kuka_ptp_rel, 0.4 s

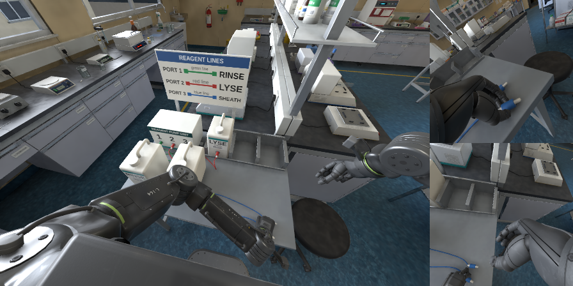R joints 98 82 -101 127 84 -70 82, 406 -273 272, -28 47 -84, 78 -39 -48, 28, tips 13 19 104, 20 60 106, 5 60 105, -9 34 56, -18 33 50. L joints 50 -4 -117 95 6 -75 109, 282 -169 13, -4 -15 -99, -95 33 -2, 10, tips 12 -26 104, 20 -48 106, 5 -48 105, -8 -34 49, -18 -34 44. Torso joints 870. Base. Camera 130 13 688, 65 13 -75, 20 -98 0

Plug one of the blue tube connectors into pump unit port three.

R: PTP_REL {A1 -0.10, A2 -0.10, A3 -0.08, A4 -0.04, A5 -0.13, A6 0.12, A7 0.08}
R: GRIP(28.3)
L: PTP_REL {A1 2.51, A2 7.76, A3 6.18, A4 9.00, A5 1.50, A6 1.12, A7 -5.49}
L: GRIP(0.0)
L: SET_thumb({thumb_x 0.7, thumb_y -1.2, thumb_z -1.1})
L: SET_ring({ring_x 0.1, ring_y -0.9, ring_z -1.0})
L: SET_little({little_x -0.3, little_y -0.9, little_z -1.2})
SET_torso({t1 0.9})
